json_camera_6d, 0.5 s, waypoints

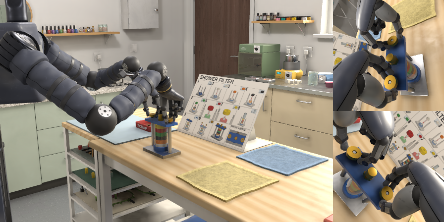R 10 30 1477, 1 97 22, 52 -20 83, 27, tips 14 26 124, 24 68 125, 6 68 124, -10 40 64, -21 39 58. L -57 11 1562, 1 97 23, -89 -9 44, 26, tips 14 -27 124, 24 -68 125, 6 -68 124, -10 -41 60, -21 -40 55. Base. Camera 1370, -2 -97 -23
{"right": {"position": [0.010, 0.030, 1.477], "rotation": [-0.854, -0.106, 0.509, 0.520, -0.197, 0.831], "gripper": 0.027, "thumb": [0.014, 0.026, 0.124], "index": [0.024, 0.068, 0.125], "middle": [0.006, 0.068, 0.124], "ring": [-0.010, 0.040, 0.064], "little": [-0.021, 0.039, 0.058]}, "left": {"position": [-0.057, 0.011, 1.562], "rotation": [-0.452, 0.208, -0.867, -0.892, -0.094, 0.442], "gripper": 0.026, "thumb": [0.014, -0.027, 0.124], "index": [0.024, -0.068, 0.125], "middle": [0.006, -0.068, 0.124], "ring": [-0.010, -0.041, 0.060], "little": [-0.021, -0.040, 0.055]}, "base": [0.000, 0.000, 0.000]}

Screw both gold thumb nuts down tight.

{"right": {"position": [0.012, 0.030, 1.477], "rotation": [-0.955, 0.085, -0.283, -0.294, -0.213, 0.932], "gripper": 0.008, "thumb": [0.016, 0.046, 0.119], "index": [0.023, 0.060, 0.123], "middle": [0.005, 0.059, 0.122], "ring": [-0.010, 0.040, 0.063], "little": [-0.020, 0.039, 0.056]}, "left": {"position": [-0.057, 0.011, 1.562], "rotation": [0.372, 0.211, -0.904, -0.928, 0.101, -0.358], "gripper": 0.007, "thumb": [0.016, -0.045, 0.119], "index": [0.023, -0.059, 0.123], "middle": [0.005, -0.060, 0.123], "ring": [-0.010, -0.040, 0.061], "little": [-0.021, -0.040, 0.056]}, "base": [0.000, 0.000, 0.000]}
